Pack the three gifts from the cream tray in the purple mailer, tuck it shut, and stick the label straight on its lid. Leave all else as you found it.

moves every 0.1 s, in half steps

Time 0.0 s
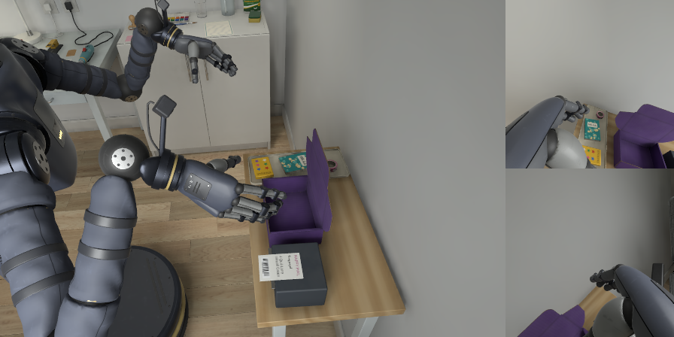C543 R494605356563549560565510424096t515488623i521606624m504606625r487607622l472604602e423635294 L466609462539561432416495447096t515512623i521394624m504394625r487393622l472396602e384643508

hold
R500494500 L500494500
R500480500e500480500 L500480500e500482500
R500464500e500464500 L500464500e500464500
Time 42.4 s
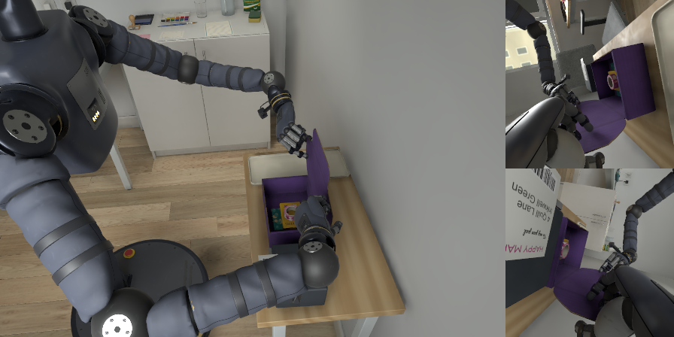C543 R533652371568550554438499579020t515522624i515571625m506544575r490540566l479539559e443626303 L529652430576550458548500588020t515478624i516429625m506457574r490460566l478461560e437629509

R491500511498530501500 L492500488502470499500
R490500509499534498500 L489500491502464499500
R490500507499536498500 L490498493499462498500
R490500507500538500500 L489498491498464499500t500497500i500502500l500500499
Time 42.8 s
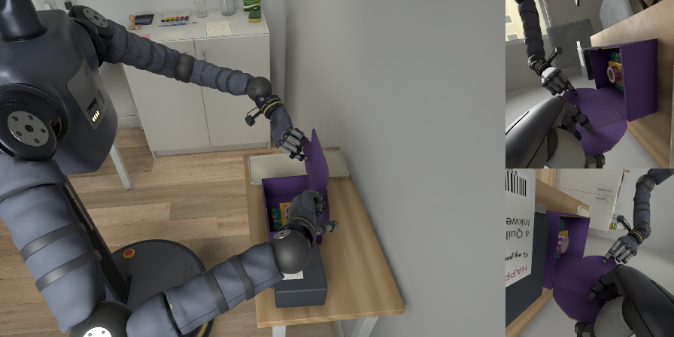C543 R532652372579550535459501591021t515522624i515571625m506544575r490540566l479539559e436627298 L527652429584550479525499597021t515479624i516429625m506456574r490460566l478461560e434629512

R490500507500538500500 L489498491498464501500t500492499i500506499m500500498r500500498l501500498
R487500506500536500500i500500501 L490498488500462500500t501488498i501509498m500500497r500500497l501500497
R488500508502536499500t501506500i501496500m500500498r500500499l500500499 L493500490500462500500t501490498i501507499m500500497r500500497
R487500514502536499500t501509499i501493499m500500497r500500497l500500497 L493500490500460500500t500494499i500503500m500500497r500500497l501500497
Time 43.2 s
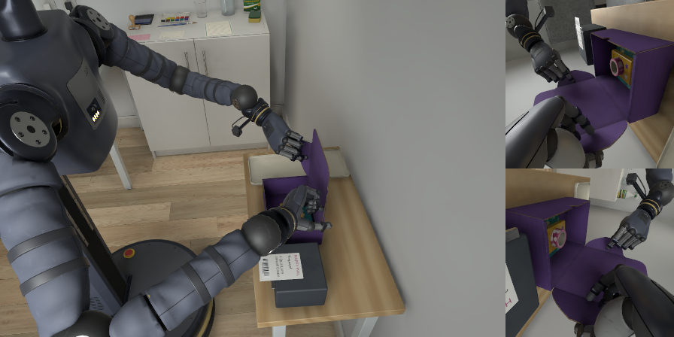C543 R530652372586550513485501599021t515521624i515570626m506544574r490540566l479539559e432625294 L525652428587550500499500600010t516472623i516437624m506457571r490460564l479461557e429638506

R488498516502536499500t500508499i500495499m500500497 L493500490500460500500t499506501i499492502m500500502r500500502l500500502
R489500513500536500500t500499500i499504500m500500501r500500502l500500501 L490500488500464500500t499508502m500500502r500500502l500500502
R489500511500532500500i499507501r500500502l500500502 L489500484500470500500t499508501l500500503
R485500514500522500500 L486500481502478499500m500500502r500500502
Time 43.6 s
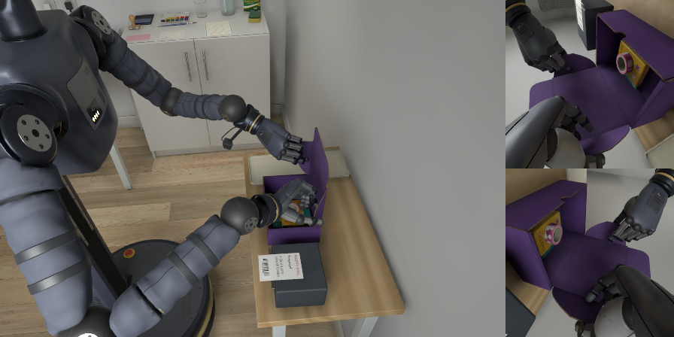C543 R528651375587550492509500600019t515522624i515570625m506544573r490540565l479539559e427637302 L523651426584550522475501597022t515480625i516429625m506457572r490460565l479461559e424649491

R482500517t500499500i500502500m500500501r500500501l500500501 L485500477t499501500
R483502521499498502500 L487502475501502502500
R484502525501488502500t500501500 L488502472501514502500t499498500
R487500527500478500500t500502500 L490502472500522500500t500497500
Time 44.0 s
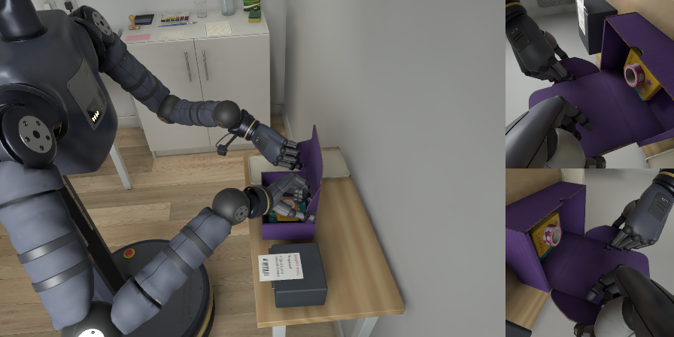C543 R524651379586550492509500600023t515519624i515571625m506544574r490540566l479539560e426640305 L520651420584550522475500597025t514483625i515429626m506457574r490460566l479461559e423651487

R489500528500472500500t500503500 L492500473500528500500t500495500
R491500525500468500500t500504500 L495500474500532500500t501494500
R490500524500466500500t500504500 L495500476500534500500t501494499
R492502517500470500500t500504500 L495500483501530502500
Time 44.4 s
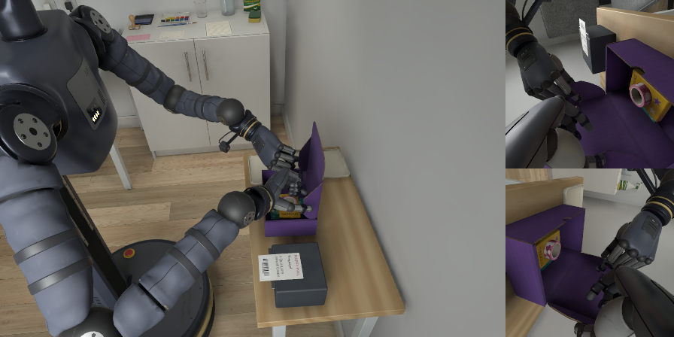C543 R521651385586550512487500599021t515521625i515571625m506544574r490540566l479539560e431631298 L519651414587549503496500600021t515479625i515429626m506457574r490460566l479461559e428645494

R494500510500476500500 L497500488501524502500t500497499
R498500499t500504499 L499500502
R500498485501500502500 L499500517500500500500
R502500468501508502500t500501499 L496500530498492501500t500501500
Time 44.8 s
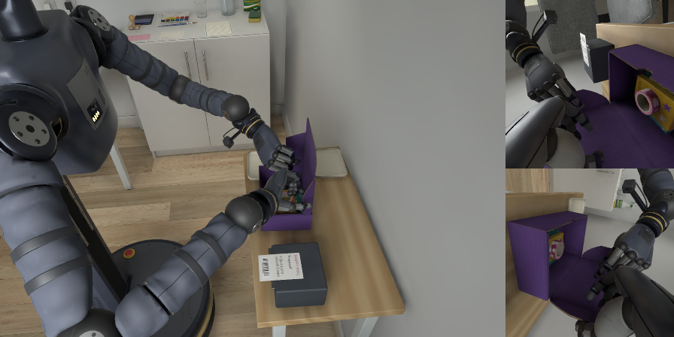C543 R521651385584550520477500597018t515525624i515571625m506544574r490540566l479539560e434625295 L519652414586550495506500600018t515476624i515429626m506457574r490460566l479461559e431641500

R501500458500512500500t500498500 L495500541500490500500
R498500455 L491500544500492500500
R491498459500504500500e477484475 L484498540
R472500468 L466500526500498500500t500501500
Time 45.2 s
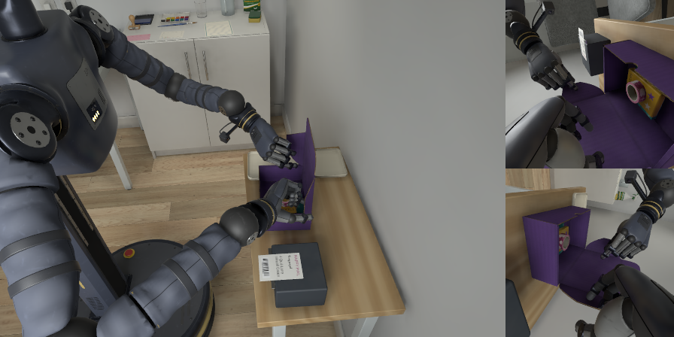C543 R520651376585550515483500598019t515523624i515571625m506544574r490540566l479539560e429622290 L517652422586550499501500600019t515477624i515429626m506457574r490460566l479461559e426641505

R457500481 L454500513
R466498491 L464500504
hold
R500502500
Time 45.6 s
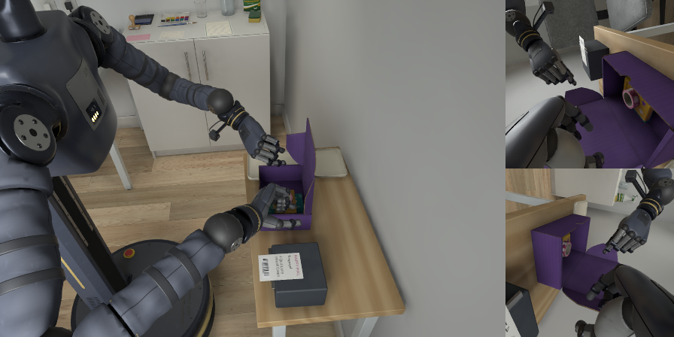C543 R514651374585550515483500599020t515523624i515571625m506544574r490540566l479539560e424620286 L510651424587550500500500600020t515478624i515429626m506457574r490460566l479461559e421643508

hold
hold
hold
R498498501 L498498501
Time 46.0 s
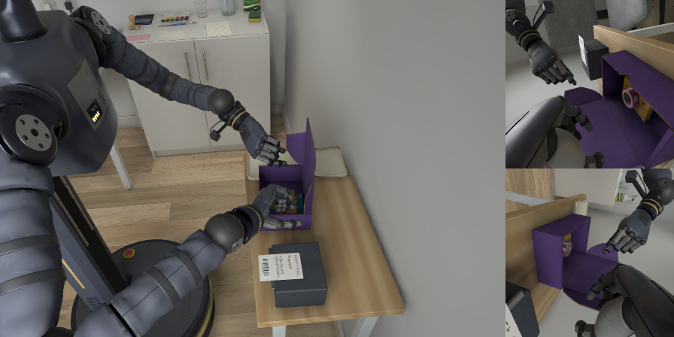C543 R514652374585550515483500599020t515523624i515571625m506544574r490540566l479539560e424620286 L510652424587550500500500600020t515478624i515429626m506457574r490460566l479461559e421643508

L498498501
hold
hold
L490522524501498510500t500497500i499504500
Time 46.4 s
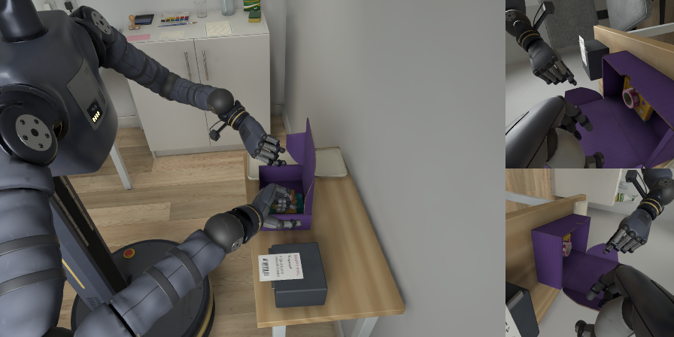C543 R514651374585550515483500599020t515523624i515571625m506544574r490540566l479539560e424620286 L510651424587550500500500600020t515478624i515429626m506457574r490460566l479461559e421643508

L481544545500498521500t500496500i499505500
L489554551499498527500
L501552541499500525500i500503499r500499499
L511544526500500521500t500494499i501507498m500500498r500499498l500500499
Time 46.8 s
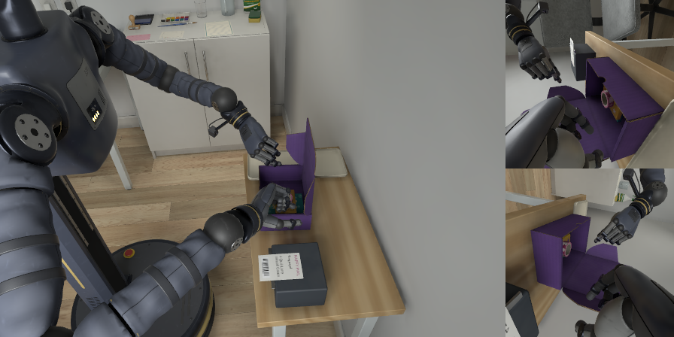C543 R514651374585550515483500599020t515523624i515571625m506544574r490540566l479539560e424620286 L507662433577564500499500600014t515474624i515433625m506457574r490460566l479461559e419638515

L514536515500500515500t500501500i500502500m499500500r500499500l500501500
L512532507500500508500t501497499i501504499m500500499r500500499l500500499
L511526503501500504500t501494499i501507499m500500497r500500497l500500497
L513524501501500504500t500500501i500497501m500500501r500500501l500500501
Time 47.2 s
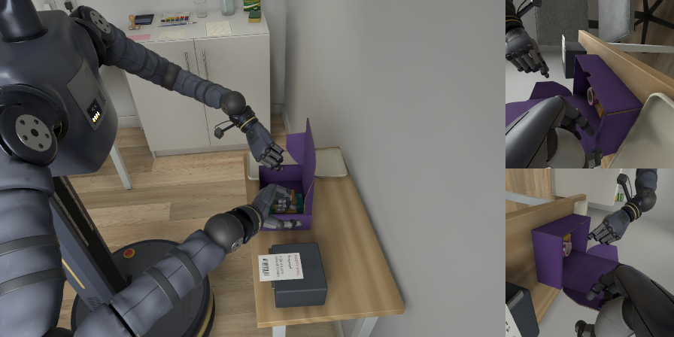C543 R514651374585550515483500599020t515523624i515571625m506544574r490540566l479539560e424620286 L510669435572569501499500600007t516470623i516439624m506457572r490459564l479461558e421637514

L512522499
L506514498499500502500t499504501i499494501l500500502
L502506499
L501500502
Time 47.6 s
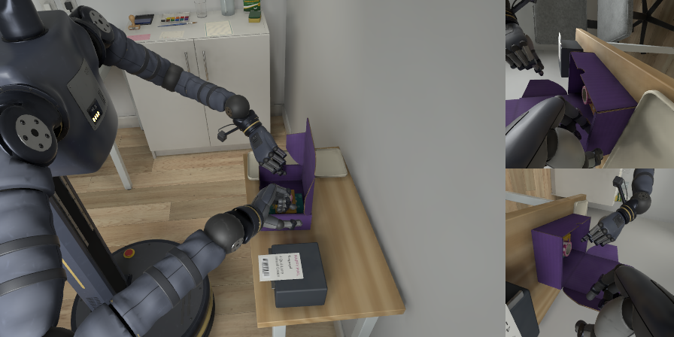C543 R514652374585550515483500599020t515523624i515571625m506544574r490540566l479539560e424620286 L512673435571571500499500600012t515472624i515434625m506457574r490459566l478461560e422637513

hold
hold
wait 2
L502500501
hold
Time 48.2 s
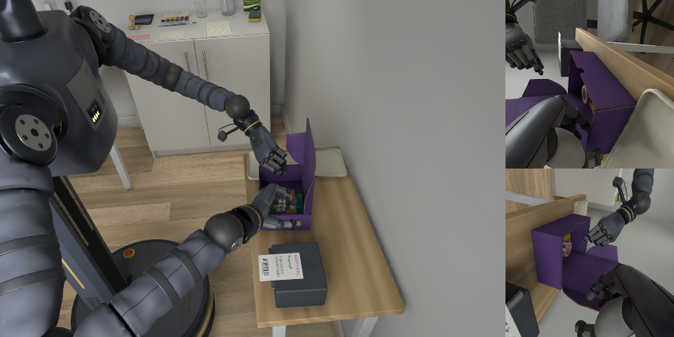C543 R514651374585550515483500599020t515523624i515571625m506544574r490540566l479539560e424620286 L512673436571571500499500600012t515472624i515434625m506457574r490459566l478461560e422637513

hold
hold
Lt500495500i500505500
hold
Lt500495500i500505500
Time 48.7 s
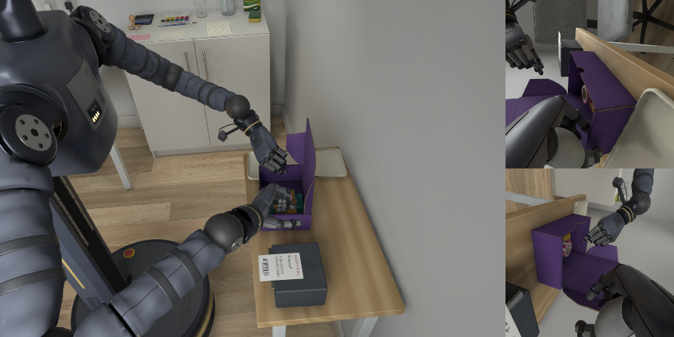C543 R514651374585550515483500599020t515523624i515571625m506544574r490540566l479539560e424620286 L512673436571571500499500600006t515468624i515438626m506457574r490459566l478461560e422637513

Lt500496500i501505500
Lt500496500i501505500
Lt500496500i501505500
Lt500496500i500505500
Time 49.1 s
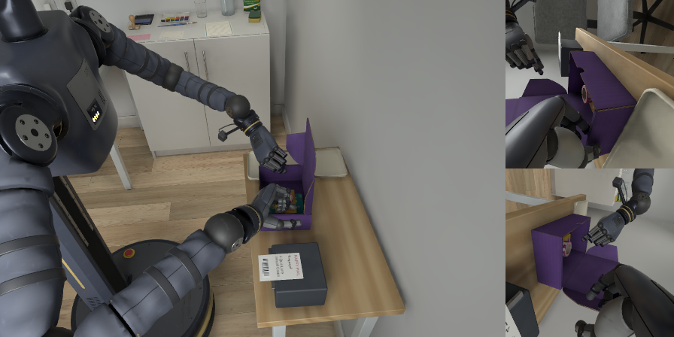C543 R514651374585550515483500599020t515523624i515571625m506544574r490540566l479539560e424620286 L512673436571571500499500600000t515464624i516444626m506457574r490459566l478461560e422637513

Lt500496500i500505500
Lt500498499i500503499
Lt500494498i501507497m500500498r500500498l501500499
Lt501491497i502509496m500500497r500500497l501500497
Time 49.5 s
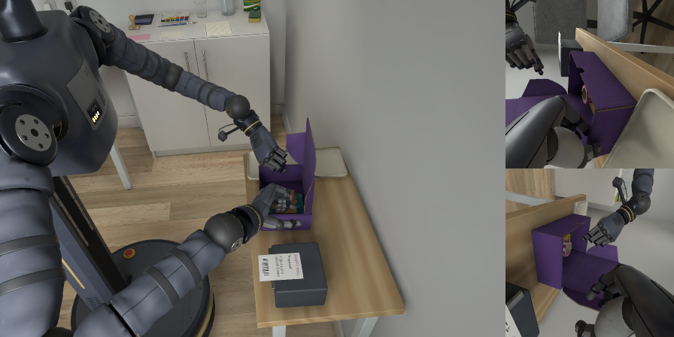C543 R514651374585550515483500599020t515523624i515571625m506544574r490540566l479539560e424620286 L512673436571571500499500600000t515463624i516445626m506457573r490459565l479461559e422637513

Lm500500497
Lt501491497i502509497m500500497r500500497l501500497
Li501509497m500500497r500500497
Lm500500497l501500498
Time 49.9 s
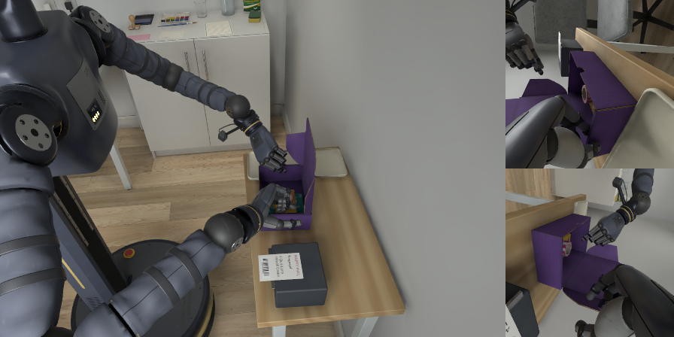C543 R514651374585550515483500599020t515523624i515571625m506544574r490540566l479539560e424620286 L512673436571571500499500600000t515462624i516445626m506457569r491460561l480461555e422637513

Lm500500497r500500497l500500498
hold
R503500497500496500500 L500500494m500500497r499500497l500500498
R511500489500492500500 L503500481500496500500
R519500480500490500500 L504500470500494500500m500500497r500499498l500499498
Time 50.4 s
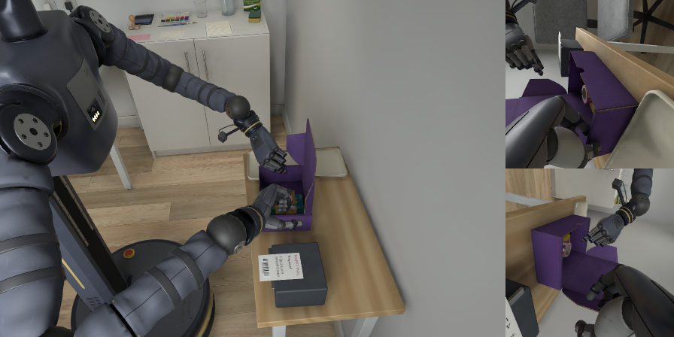C543 R515651373585550517480500598020t515523624i515571625m506544574r490540566l479539560e425617285 L512673434571571501498500600000t515463624i516446626m506456565r490460558l479461553e423638512

R523500477500490500500e514472492 L503500468
R521500478500490500500e512482497 L504500470502496499500
R521500480500488500500e507496502 L504500470500494500500m500499499r499499499l500499499
R519500480500488500500 L503500468500494500500
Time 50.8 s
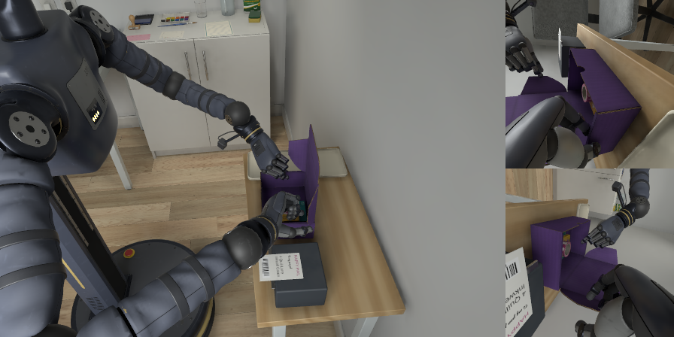C543 R520652368583550524473500596020t515523624i515571625m506544574r490540566l479539560e428614284 L513673427571571504494500600000t515463624i516446626m506456563r490459557l479460551e424642505

R519500480500488500500 L503500468500494500500
R517500485500490500500 L504500476r500498499l500499500
R509498493 L503498489
hold
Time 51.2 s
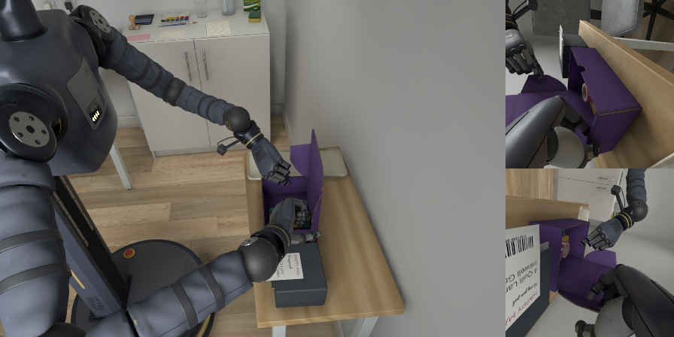C543 R523651366581550529466500594020t515523624i515571625m506544574r490540566l479539560e429616286 L514673423570571506492500600000t515463624i516446625m506455563r490457556l478458551e425644500

hold
hold
R507502510498516501500
R515502523498530501500 L500500500
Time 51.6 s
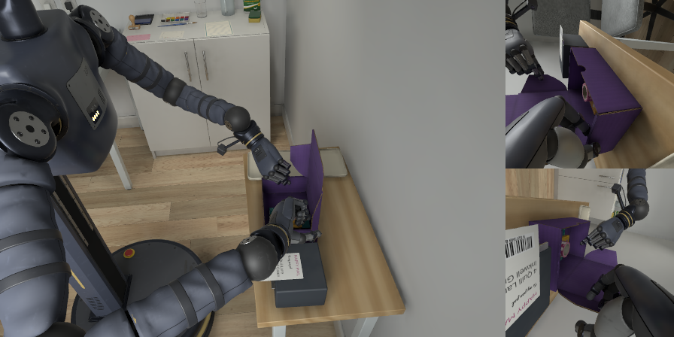C543 R523652366582551525470501595020t515523624i515571625m506544574r490540566l479539560e429615286 L514673423570571506492500600000t515463624i516446625m506455563r490457556l478458551e425644500

R509498526502530499500
R502496522502524499500
R499498517500522500500e494536516
R497500519500528500500e481574535
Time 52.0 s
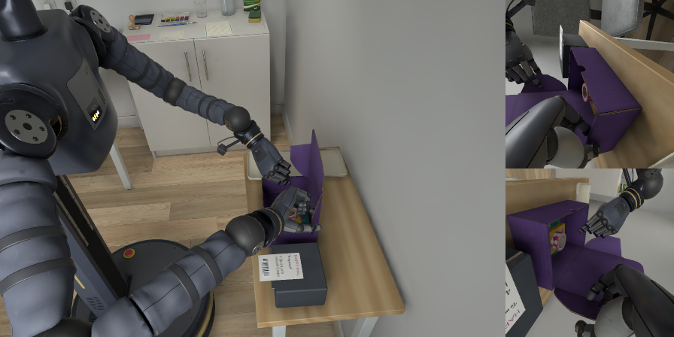C543 R525651371586550509489500599020t515523624i515571625m506544574r490540566l479539560e431616287 L514673423570571506492500600000t515463624i516446625m506455563r490457556l478458551e425644500

R496500522500534500500e473598551
R494498524499536498500e474600563
R491500527499536498500e476592571
R487498527500524500500e485562556
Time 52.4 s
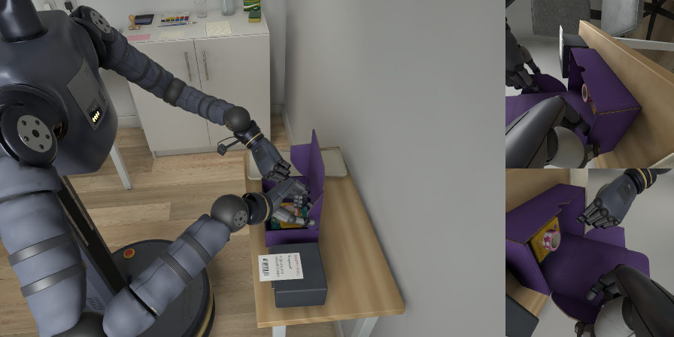C543 R524652375586550488513500599021t515522624i515571625m506544574r490540566l479539560e426636300 L514673423570571506492500600000t515463624i516446625m506455563r490457556l478458551e425644501

R485498527500506500500
R487500528500488500500
R489500528500478500500
R491500527500472500500
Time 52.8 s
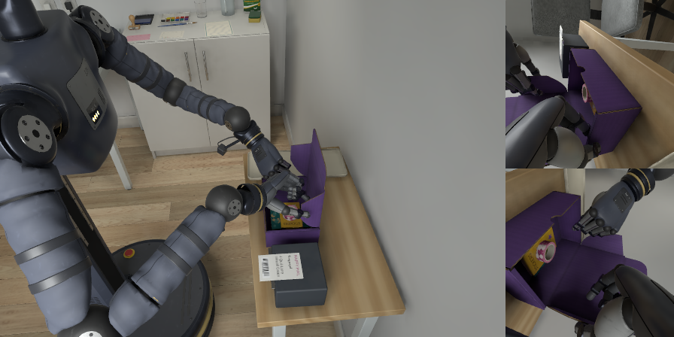C543 R521651381586550492509500600021t515521624i515571625m506544574r490540566l479539560e427637302 L514673423570571506492500600000t515463624i516446625m506455563r490457556l478458551e425644501

R493500527500466500500t501502500
R494500524500464500500
R495500520500466500500
R499500513500478500500t500503500
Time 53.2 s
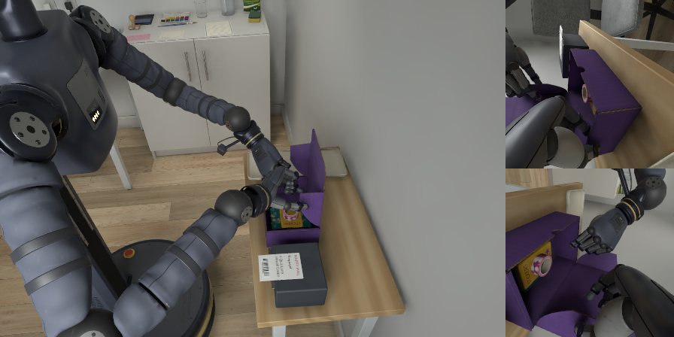C543 R519651387586550513485500599022t515521624i515571625m506544574r490540566l479539560e434625295 L514673423570571506492500600000t515463624i516446625m506455563r490457556l478458551e425644501

hold
R499500502
Rt500503500
hold
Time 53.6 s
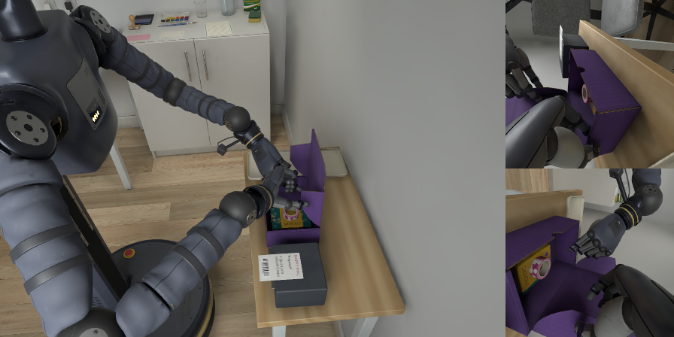C543 R520651388585550516481500598020t515522625i515571625m506544574r490540566l479539560e436623294 L514673423570571506492500600000t515463624i516446625m506455563r490457556l478458551e425644500

hold
hold
R501500502
hold
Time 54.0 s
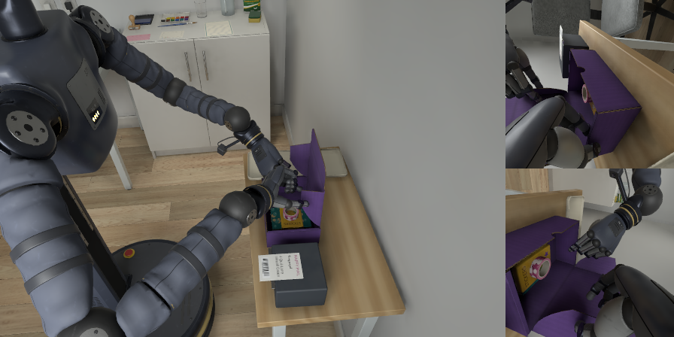C543 R520651388585550516481500598020t515522625i515571625m506544574r490540566l479539560e436623294 L514673423570571506492500600000t515463624i516446625m506455563r490457556l478458551e425644500

hold
R501500483500502500500
R501500466500506500500
R503500458500506500500t499501499
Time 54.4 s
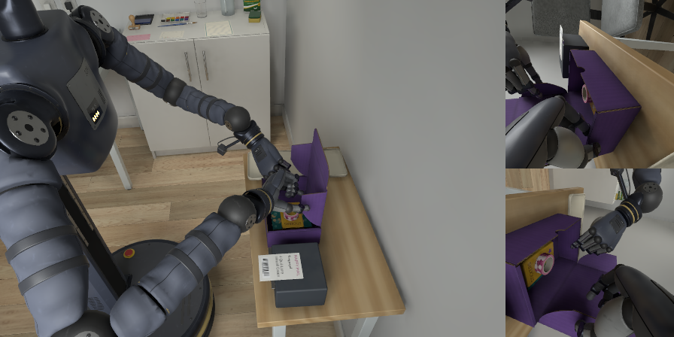C543 R520651383585550514483500599019t515524625i515571625m506544574r490540566l479539560e434622293 L514673423570571506492500600000t515463624i516446625m506455563r490457556l478458551e425644500

R501500458500504500500
R496500462500504500500
R485500469t500499500
R469500478
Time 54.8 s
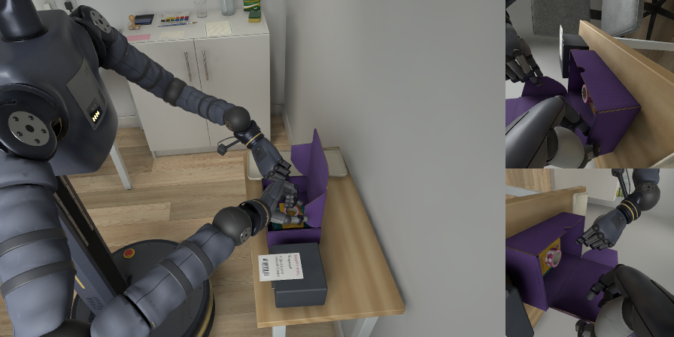C543 R518651376586550512486500599019t515524624i515571625m506544574r490540566l479539560e430617288 L514673423570571506492500600000t515463624i516446625m506455563r490457556l478458551e425644500

R458500485
R469500492
hold
L500500500
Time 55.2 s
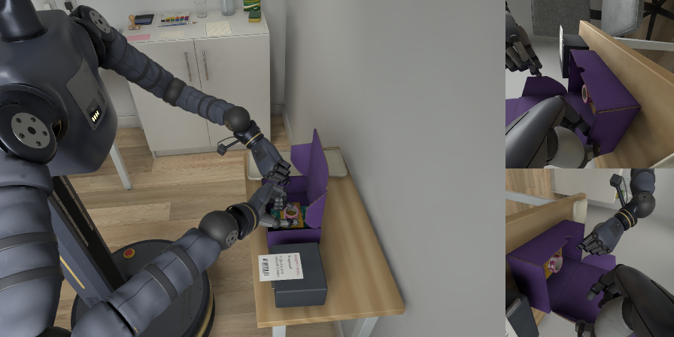C543 R513651374586550513486500599019t515523624i515571625m506544574r490540566l479539560e426616285 L514673423570571506492500600000t515463624i516446625m506455563r490457556l478458551e425644500

hold
hold
hold
R501478510503510520500t501490500i500509500 Lt500495499i500504499
R502456522509522539500 Lt499500500i500501500
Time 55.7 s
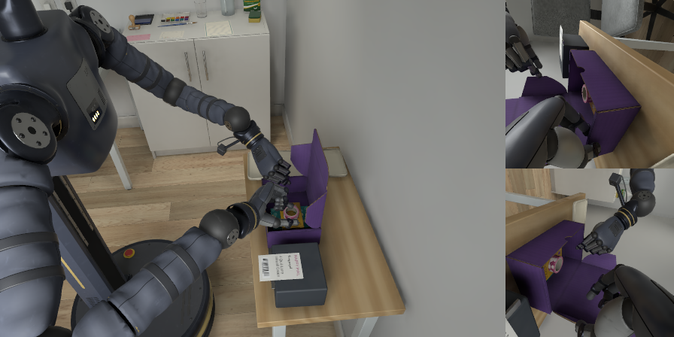C543 R513650375583554511488498599022t515521624i515574625m506544574r490540566l479539560e427616285 L514673423570571506492500600000t515463624i516446626m506455563r490457556l478458551e425644500

R502446529510528545500t500492500 Lt500502500i500499500
R500446529509532541500 L498498501t500503500i500498500
R498444530507538533500 L496492501t500504500i499496500
R497444532505544526500 L492482502t500507500i499491500m500500502r500501502l500501501
